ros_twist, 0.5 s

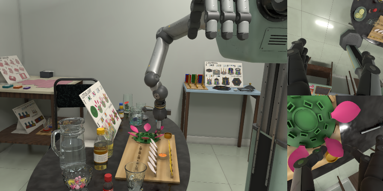R 265 -437 60, -11 -36 -93, -28 -88 38, 36, tips 0 -28 145, 23 94 136, 0 25 146, -23 93 137. L 376 414 550, 0 0 -100, 0 -100 0, 126, tips 0 76 145, 23 -74 147, 0 -74 147, -23 -74 147. Base. Camera 537 823 530, -14 -97 -22, -99 13 3

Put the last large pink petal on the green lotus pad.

right_twist: {linear: {x: 0.000, y: 0.001, z: -0.014}, angular: {x: 0.00, y: 0.00, z: 0.00}}
right_gripper: {position: 0.021}
right_thumb: {thumb_x: 0.000, thumb_y: 0.000, thumb_z: 0.000}
right_index: {index_x: 0.000, index_y: 0.000, index_z: 0.000}
right_middle: {middle_x: 0.000, middle_y: 0.000, middle_z: 0.000}
right_ring: {ring_x: 0.000, ring_y: 0.000, ring_z: 0.000}
left_twist: {linear: {x: 0.000, y: 0.000, z: 0.000}, angular: {x: 0.00, y: 0.00, z: 0.00}}
left_gripper: {position: 0.126}
left_thumb: {thumb_x: 0.000, thumb_y: 0.000, thumb_z: 0.000}
left_index: {index_x: 0.000, index_y: 0.000, index_z: 0.000}
left_middle: {middle_x: 0.000, middle_y: 0.000, middle_z: 0.000}
left_ring: {ring_x: 0.000, ring_y: 0.000, ring_z: 0.000}
cmd_vel: {linear: {x: 0.000, y: 0.000}, angular: {z: 0.000}}
